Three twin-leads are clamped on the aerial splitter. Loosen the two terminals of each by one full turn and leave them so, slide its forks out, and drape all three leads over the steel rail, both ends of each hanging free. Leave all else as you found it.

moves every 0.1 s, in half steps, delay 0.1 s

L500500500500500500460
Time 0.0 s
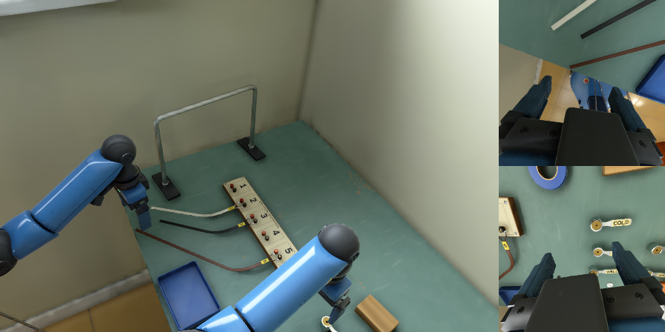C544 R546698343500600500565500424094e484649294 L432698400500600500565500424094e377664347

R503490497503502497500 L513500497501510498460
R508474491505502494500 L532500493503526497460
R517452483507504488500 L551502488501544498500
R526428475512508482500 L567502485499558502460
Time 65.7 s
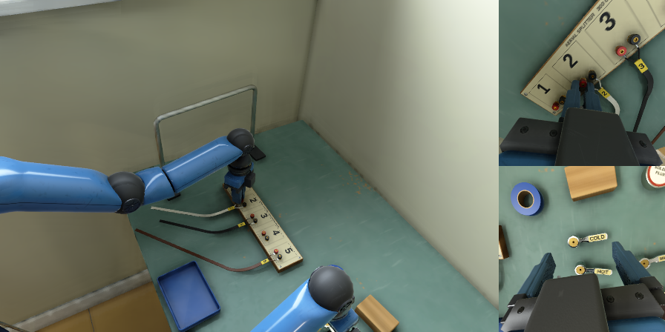C544 R556701334525596516557499418094e482683287 L500715432501600500455500411011e434659386

L499498494499440502509
L500498497499478502500
L498500499
hold
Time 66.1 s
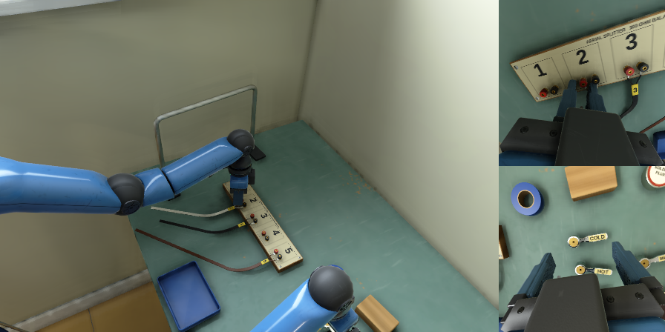C544 R556701334525596516557499418094e482683287 L500715431500600500502500400020e434659386

hold
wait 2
L498484499500496500508
L495470493500488500500
L485476477500458500500
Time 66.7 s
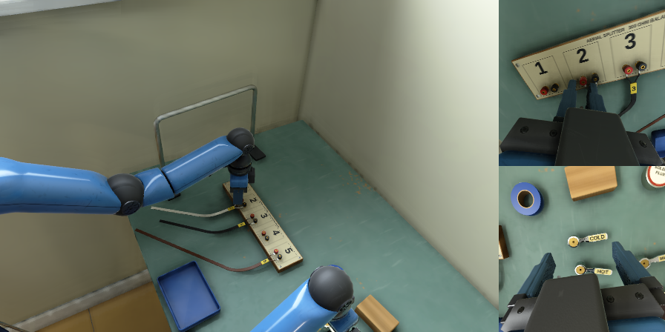C544 R556701334525596516557499418094e482683287 L500714431500600500503500400020e434660386

L475492464500432500500
L477512468500440500500
L485524480500460500500
L493530489500480500500
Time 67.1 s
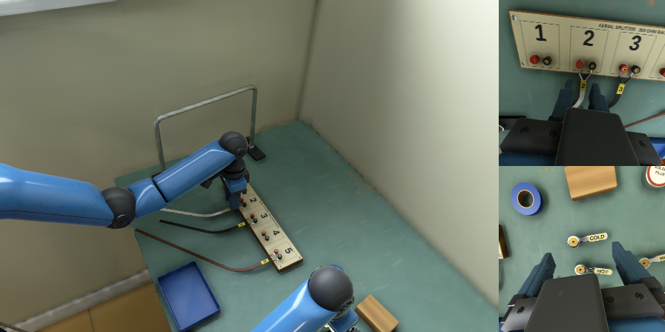C544 R556701334525596516557499418094e482683287 L495713425500600500544500410028e430666381

L498532496
L500520500
hold
hold
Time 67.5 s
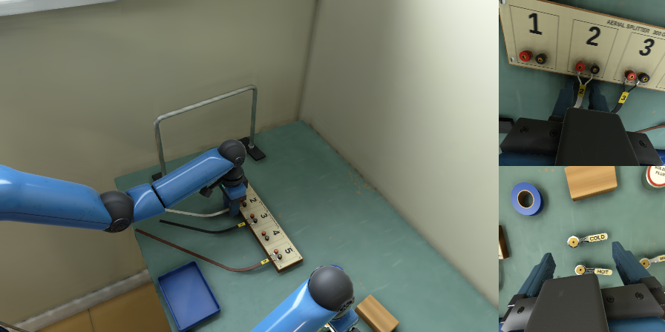C544 R556701334525596516557499418094e482683287 L495718424500600500549500413028e428668380

L498498499500500500472
hold
L500500500
hold
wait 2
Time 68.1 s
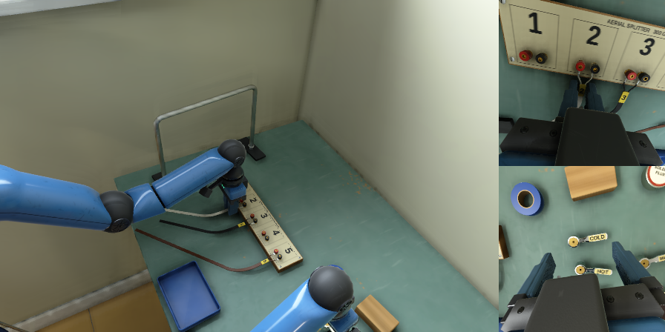C544 R556701334525596516557499418094e482683287 L495718424500600500549500413010e428668380

hold
L496498499
L491498495
L484500492
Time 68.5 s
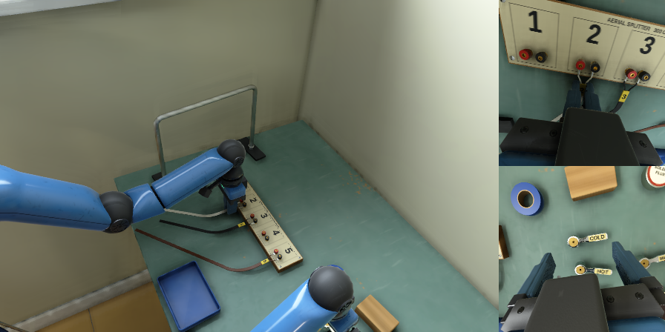C544 R556701334525596516557499418094e482683287 L494718424500600500548500413009e428669380

L480500489
L482498490
L486500491
L494500495
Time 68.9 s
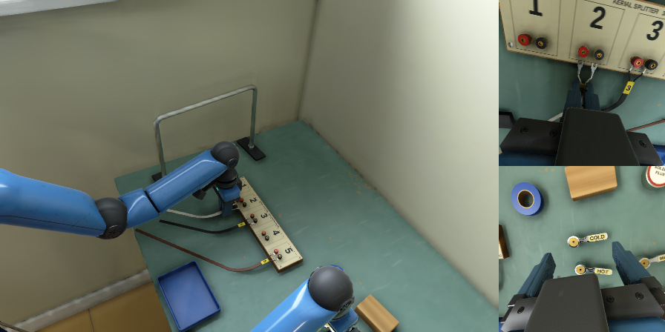C544 R556701334525596516557499418094e482683287 L490718422500600501549500413009e425672378

hold
hold
hold
hold
L496478499
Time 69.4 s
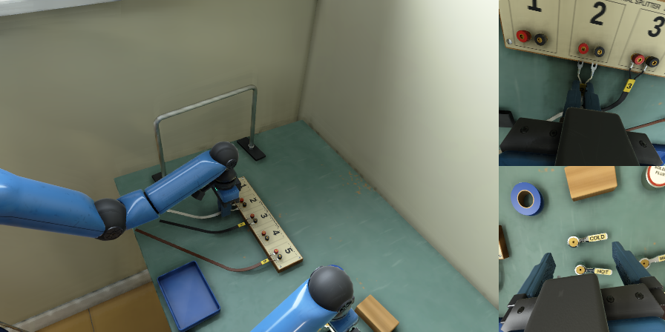C544 R556701334525596516557499418094e482683287 L490718421500600500549500413009e424673377

L496452499502502501500
L501428511507512504500
L511412527518522507500
L529408547527536517500
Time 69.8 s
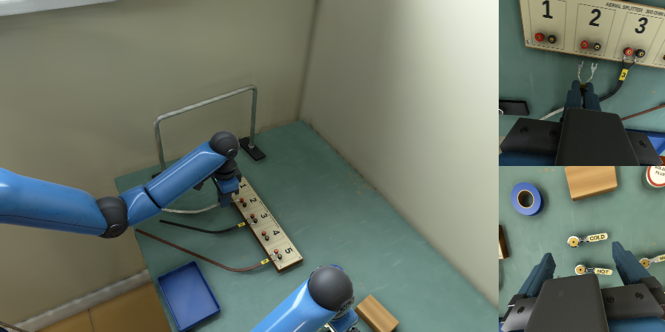C544 R556701334525596516557499418094e482683287 L490706423499600505543505410009e426671378

L540410561533546529500
L543402564535550534500
L540394559535550534500
L534386546532548534500
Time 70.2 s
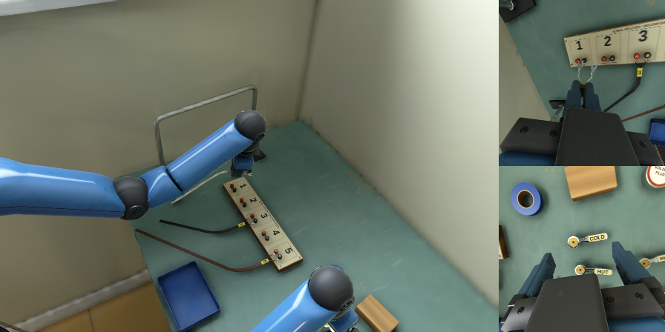C544 R556701334525596516557499418094e482683287 L498684436485594531506533406009e439657381

L530378535529544537500
L525376526528540538500
L523376519525538539500
L523374519524534543500
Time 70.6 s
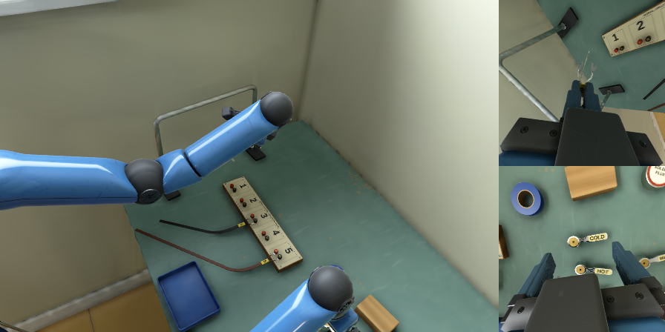C544 R556701334525596516557499418094e482683287 L505658443475578557465547419009e450641380

L522374521523532545500
L518376520519528539500
L511378522516522531500
L502386523511514522500
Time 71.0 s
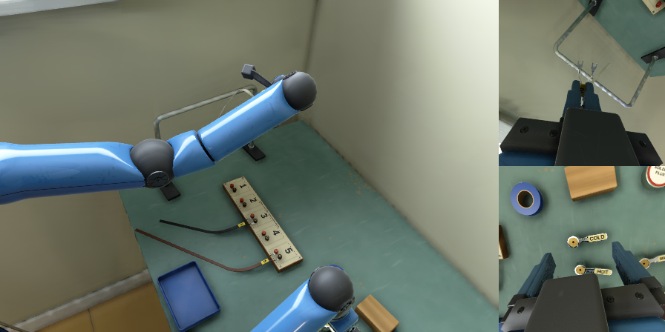C544 R556701334525596516557499418094e482683287 L509630448468559574434543438009e457625377

L494394523505508512500
L487398525503504505500
L484404523
L485424519
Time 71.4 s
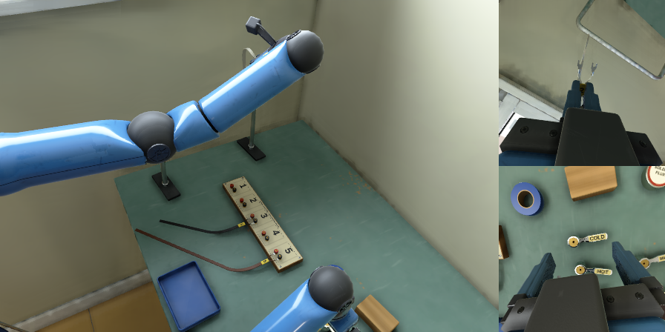C544 R556701334525596516557499418094e482683287 L508609452468553578427539444009e459610379

L490448512
L495474506
hold
hold
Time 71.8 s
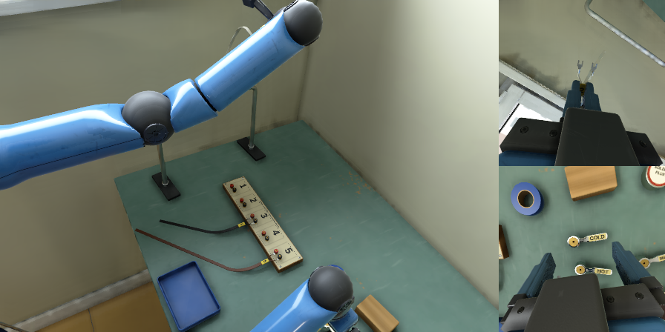C544 R556701334525596516557499418094e482683287 L506597455468553578427539444009e459601381

hold
hold
hold
hold
